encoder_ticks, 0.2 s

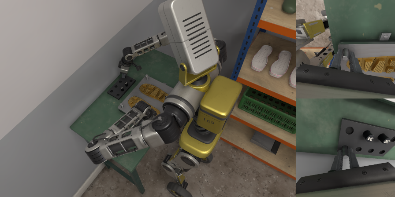R joints 72 25 -94 67 72 -58 25, 582 -124 40, 27 12 -96, -39 92 0, 18. L joints 65 42 -105 135 57 -70 -10, 224 85 52, -6 -19 -98, 96 -29 0, 23. Torso joints 458. Base. Camera -154 539 1169, 36 -43 -83, -83 -55 -8
2869,2327,983,2810,2864,1390,2330,18,2788,2531,854,3584,2691,1247,1934,23,458,0,0,2048

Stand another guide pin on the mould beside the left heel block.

2868,2327,984,2810,2863,1390,2331,9,2788,2531,854,3584,2691,1247,1934,30,458,0,0,2048
